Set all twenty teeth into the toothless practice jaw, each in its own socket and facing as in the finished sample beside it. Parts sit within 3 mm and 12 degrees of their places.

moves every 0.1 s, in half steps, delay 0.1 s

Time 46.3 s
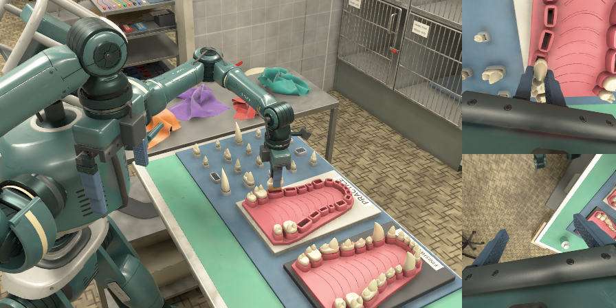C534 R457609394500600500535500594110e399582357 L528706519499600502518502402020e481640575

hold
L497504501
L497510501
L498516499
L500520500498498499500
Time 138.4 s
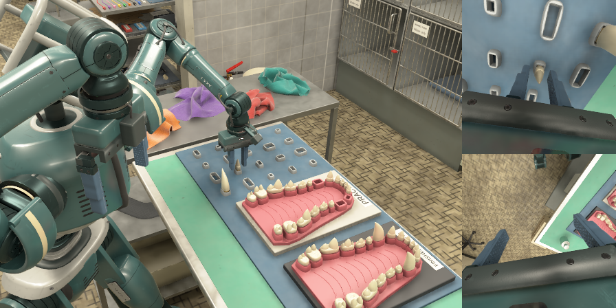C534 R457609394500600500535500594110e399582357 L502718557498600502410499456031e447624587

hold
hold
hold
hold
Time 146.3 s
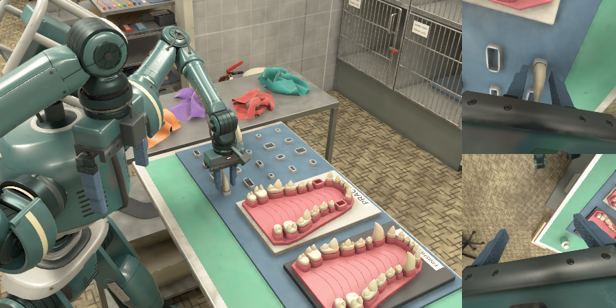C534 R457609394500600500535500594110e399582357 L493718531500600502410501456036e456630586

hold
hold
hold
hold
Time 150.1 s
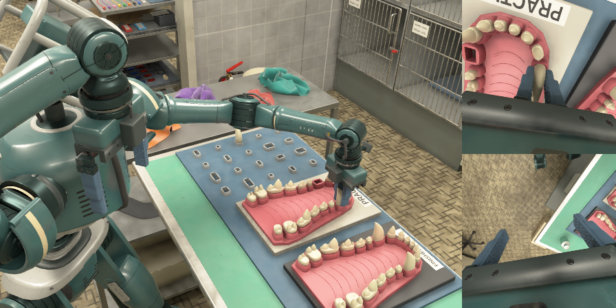C534 R457609394500600500535500594110e399582357 L572712505499600502547502412018e506660540

hold
L500502500500500500510
L500502500500500500507
hold
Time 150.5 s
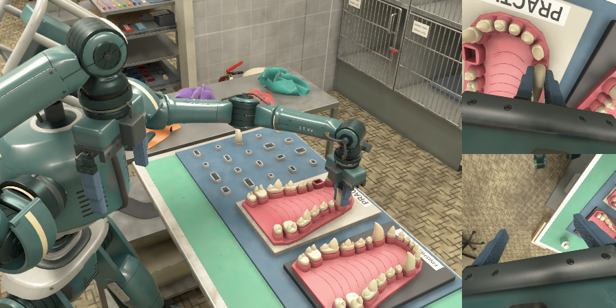C534 R457609394500600500535500594110e399582357 L572712505499600501547502412027e506660540

hold
L500498500
L500490500
L500474500
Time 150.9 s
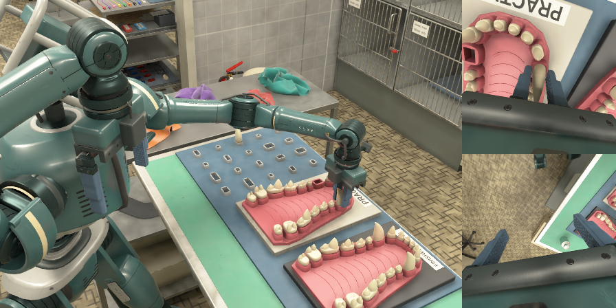C534 R457609394500600500535500594110e399582357 L572712505499600502547502412025e506660540

L500448500
L499426502
L494422508500504500500
L485430519500510500511
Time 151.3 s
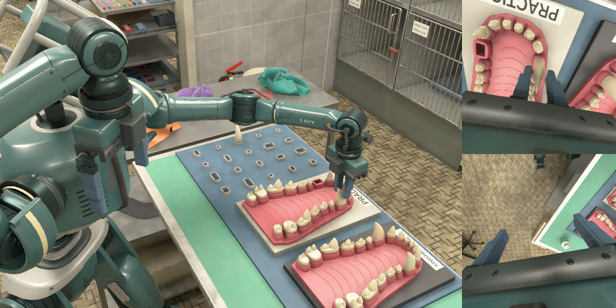C534 R457609394500600500535500594110e399582357 L572701505499600501547501412025e507654541

L466456547500522500500
L446480574500536500500
L429496597501548503500
L420500606499554502500
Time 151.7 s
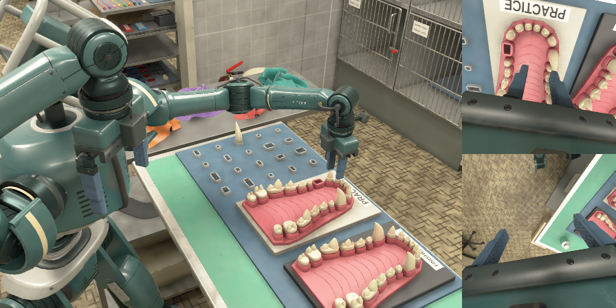C534 R457609394500600500535500594110e399582357 L563692517500600502529502404036e499653557

L418500609500556500500
L417500611500556500500
L415500609499556502500
L417500611499554502500
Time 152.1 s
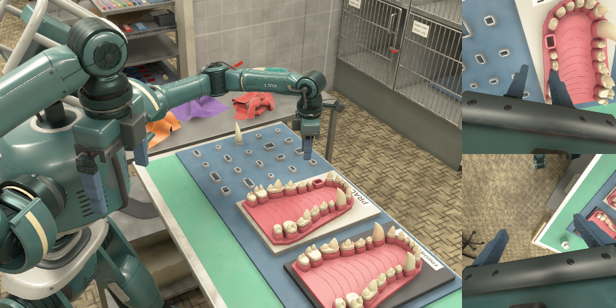C534 R457609394500600500535500594110e399582357 L546692540500600501489501401036e478647577

L418500609502554501500
L417502611502556501500
L417504611501556503500
L416512612499556502500e395452521
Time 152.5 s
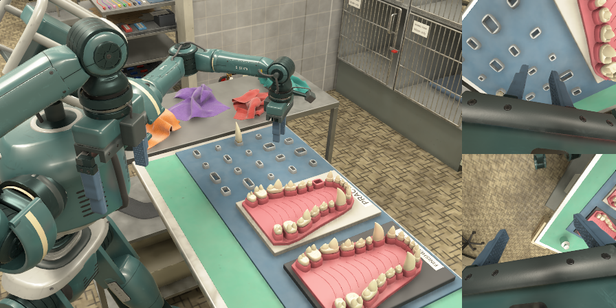C534 R457609394500600500535500594110e399582357 L528692563500600501451501413036e455635588

L419536612500556500500e403462512
L420562610500556500500e417470505
L425578602502552501500e440478501
L435580591502544501500e460492500
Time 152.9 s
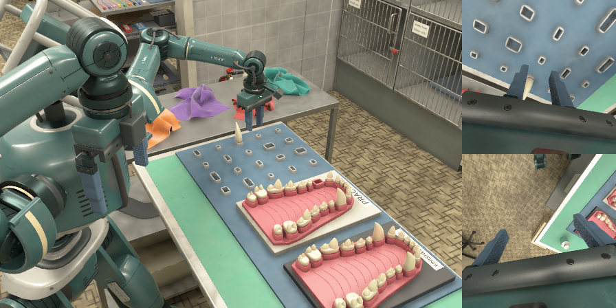C534 R457609394500600500535500594110e399582357 L511701586499600501421500439036e437629589

L456560562502530501500
L475536534502518501500
L492516512
L498504503
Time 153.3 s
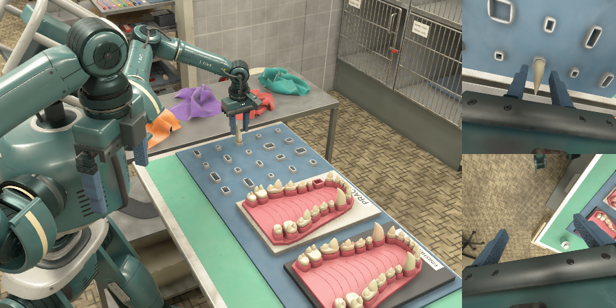C534 R457609394500600500535500594110e399582357 L503712598498600501410499456036e435629589

hold
hold
L500512500
L502522501
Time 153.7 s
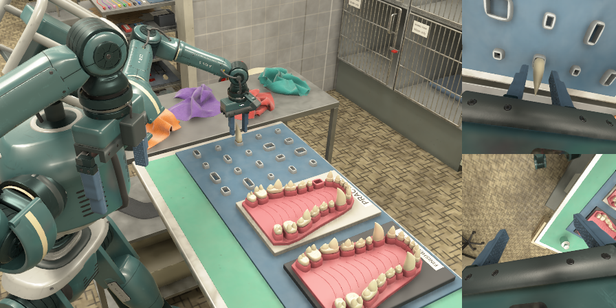C534 R457609394500600500535500594110e399582357 L502713598498600501410499456036e435629589

L502526501498500499500
L501524498
L500516500
L500508500501500498464
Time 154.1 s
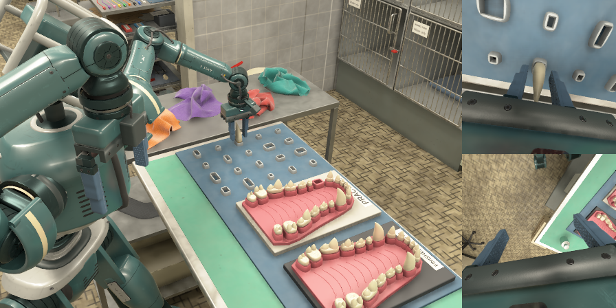C534 R457609394500600500535500594110e399582357 L503718598499600501410499456036e437630589

hold
hold
hold
hold
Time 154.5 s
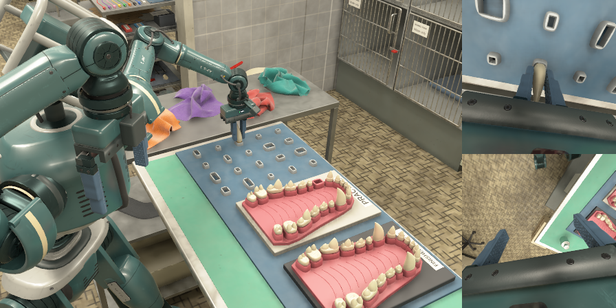C534 R457609394500600500535500594110e399582357 L503718598500600501410500456018e436630589

hold
L500498500
L500488500
L501472498
L502446497
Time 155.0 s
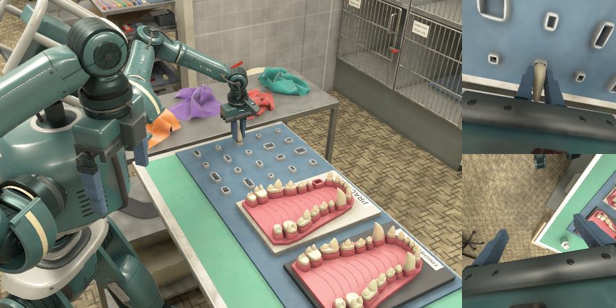C534 R457609394500600500535500594110e399582357 L503716598500600501410500456018e435629589

L507422493500496500500
L524420471499480502500e498496499
L546432442499462502500e523504501
L572462413500446500500e558520503
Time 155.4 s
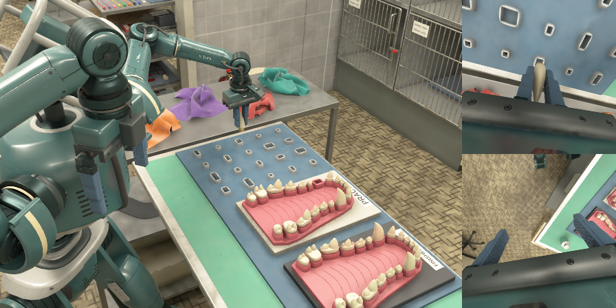C534 R457609394500600500535500594110e399582357 L508700591499600501417500444018e435628589

L586486396500436500500
L593498389500430500500
L593500389500426500500
L593502389498426499500
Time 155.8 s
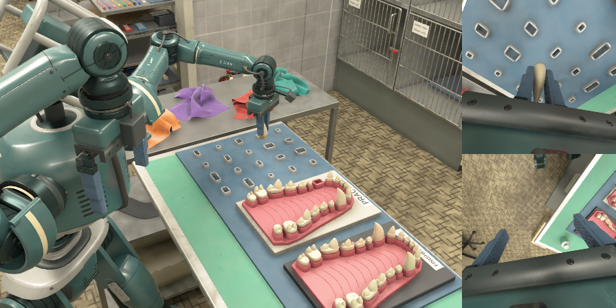C534 R457609394500600500535500594110e399582357 L527698569499600502454501411018e455636587

L593502389498426499500
L593500389500426500500
L592500391501428498500
L590500394501430498500e604542423
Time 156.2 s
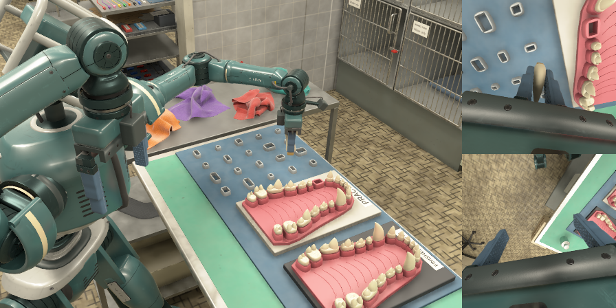C534 R457609394500600500535500594110e399582357 L546699546499600502505502400018e479649577

L581502403500436500500
L559514429500452500500
L534530456501470498500
L515536481501486498500
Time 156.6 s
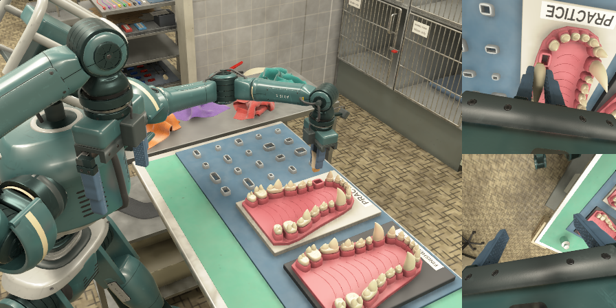C534 R457609394500600500535500594110e399582357 L559702530498600502540502408018e494654563

L505534496
L500520500
hold
hold
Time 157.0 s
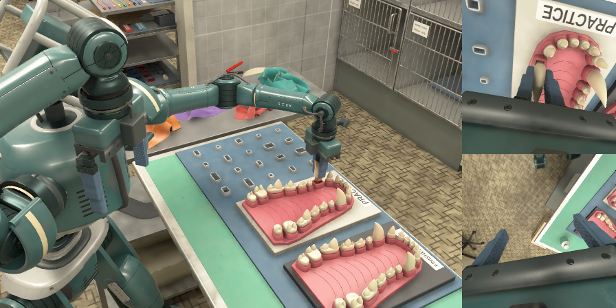C534 R457609394500600500535500594110e399582357 L560707529499600502541503409018e494656562

hold
L500506500497500501500
L500510500
L501516503
L502520501
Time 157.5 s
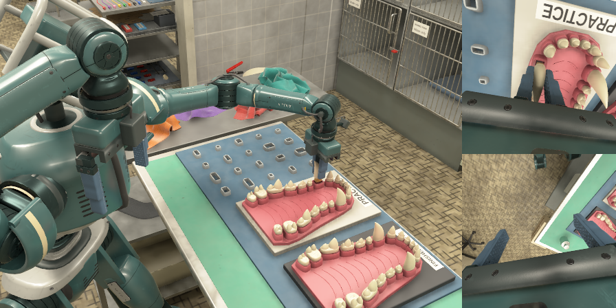C534 R457609394500600500535500594110e399582357 L560708530498600501541502409018e494656562

L500522500
L500520500
L500512500
hold
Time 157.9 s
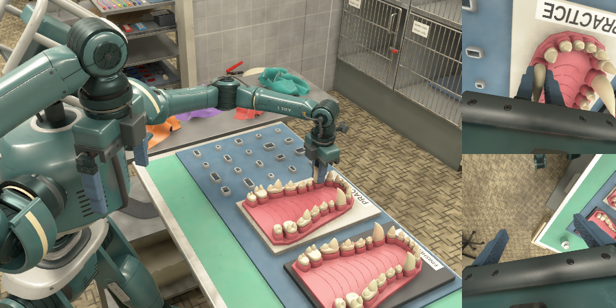C534 R457609394500600500535500594110e399582357 L560712530498600501541502409018e493658562

hold
hold
L500502500498500499510
L500502500498500499507
hold
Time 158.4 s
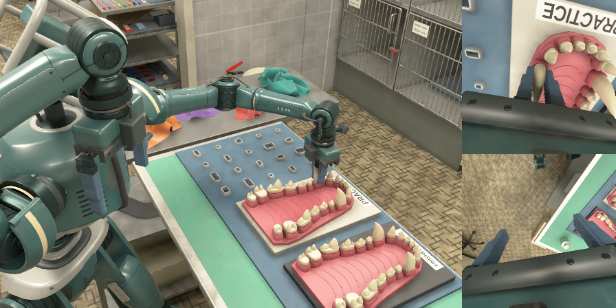C534 R457609394500600500535500594110e399582357 L560712530499600501541501409027e493658563

hold
L500494500
L500486500
L500468500
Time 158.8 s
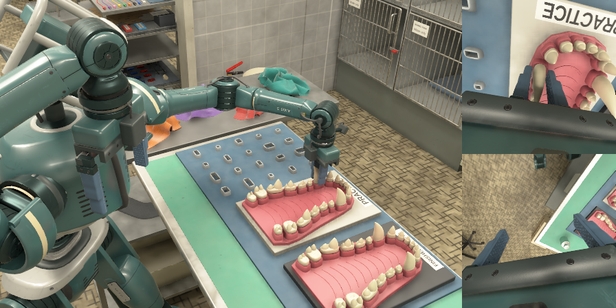C534 R457609394500600500535500594110e399582357 L560712530499600500541501409025e493657563

L500446500
L499430497
L502424494
L508422481502502501500
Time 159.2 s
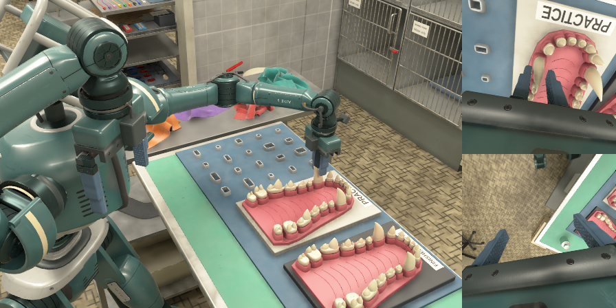C534 R457609394500600500535500594110e399582357 L560700529499600500541501409025e494654562

L513422463
L515424452
L517426449e534464456
L515436459e526458464
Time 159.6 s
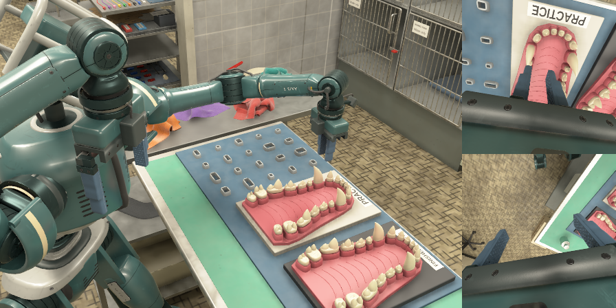C534 R457609394500600500535500594110e399582357 L563684522499600501541501409025e501648554

L509456475e518466476
L503478488e508484488
Le505492496
hold
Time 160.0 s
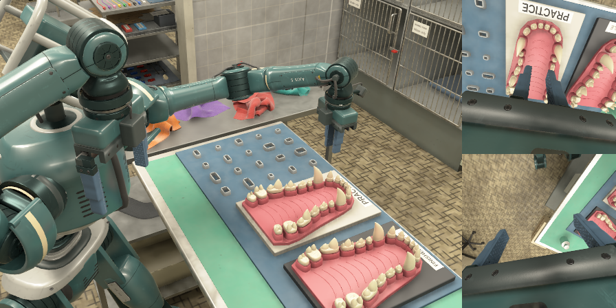C534 R457609394500600500535500594110e399582357 L564675516498600501541502409025e503643551

hold
hold
hold
hold
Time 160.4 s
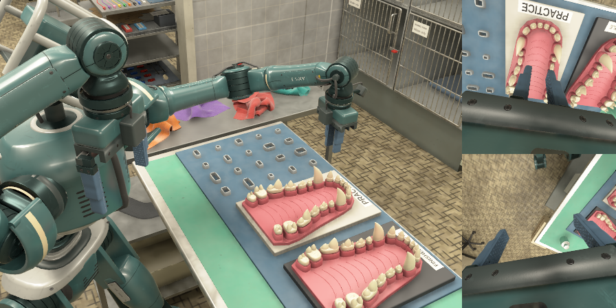C534 R457609394500600500535500594110e399582357 L564676517498600501541502409025e503643551

hold
hold
hold
hold
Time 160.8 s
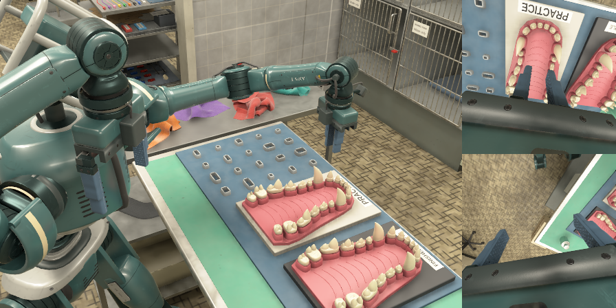C534 R457609394500600500535500594110e399582357 L564676517499600501541502409025e503643551

hold
hold
hold
hold
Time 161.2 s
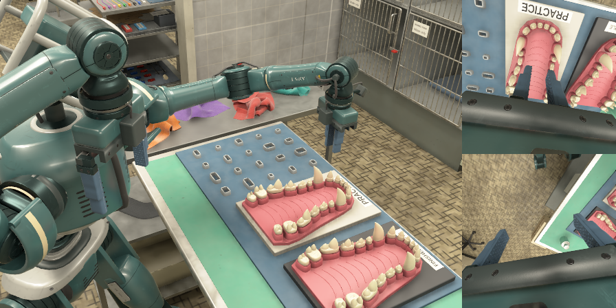C534 R457609394500600500535500594110e399582357 L564676517499600501541502409025e503643551

done
